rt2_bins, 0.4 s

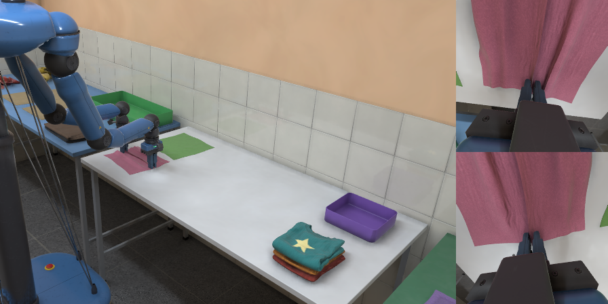R 529 -116 13, 1 0 -100, 100 0 1, 9. L 530 122 13, 0 0 -100, -100 1 0, 8. Base. Camera -638 -1684 953, 67 62 -40, 69 -72 5

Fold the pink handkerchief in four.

0 128 128 128 128 128 128 232 128 128 129 128 127 128 241 128 128 128
